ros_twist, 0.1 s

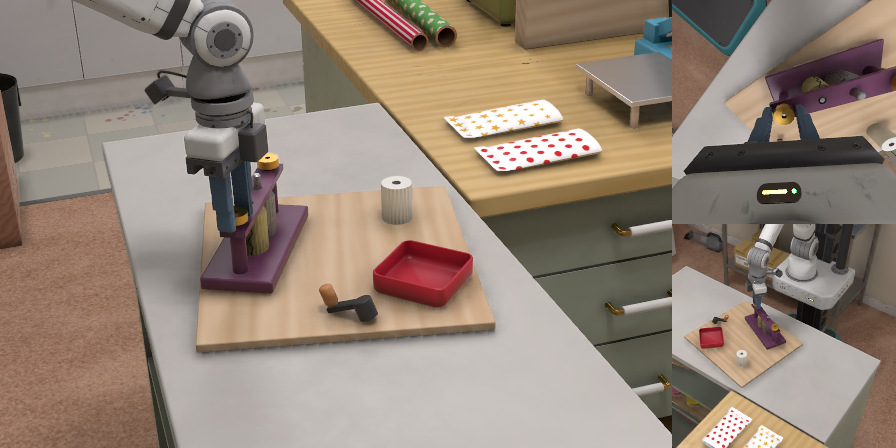R 526 33 110, 1 0 -100, 66 75 1, 34. Camera 299 -1129 708, 26 85 -47, 95 -31 -4

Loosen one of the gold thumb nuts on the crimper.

twist: {linear: {x: 0.001, y: -0.001, z: -0.004}, angular: {x: 0.05, y: 0.02, z: -2.08}}
gripper: {position: 0.034}
